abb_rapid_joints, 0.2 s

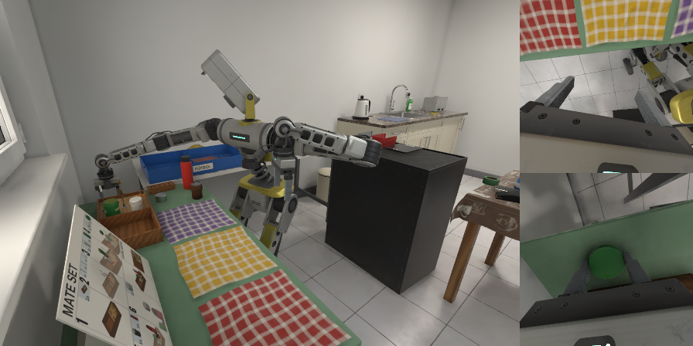R joints 63 59 -69 43 -98 79 92, 469 -570 16, 0 0 -100, -94 34 0, 60. L joints 93 91 -67 139 110 -107 11, 250 320 242, 0 0 -100, -64 -77 -1, 110. Torso joints 360. Base. Camera 902 746 592, -73 -58 -35, -62 78 -1
T_ROB_R: MoveAbsJ [63.5,58.6,-69.2,42.9,-97.7,78.7,92.3], vmax, fine, tool0;
T_ROB_R: g_MoveTo 60.1;
T_ROB_L: MoveAbsJ [93.0,91.0,-67.2,139.1,109.7,-106.7,11.5], vmax, fine, tool0;
T_ROB_L: g_MoveTo 110.0;
Set_torso [360.1];
Set_base [0.0,0.0,0.0];

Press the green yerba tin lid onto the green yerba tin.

T_ROB_R: MoveAbsJ [63.9,59.1,-69.2,43.7,-97.8,79.3,92.7], vmax, fine, tool0;
T_ROB_R: g_MoveTo 73.1;
T_ROB_L: MoveAbsJ [93.0,91.1,-67.2,139.2,109.7,-106.6,11.5], vmax, fine, tool0;
Set_base [-0.1,0.0,0.0];
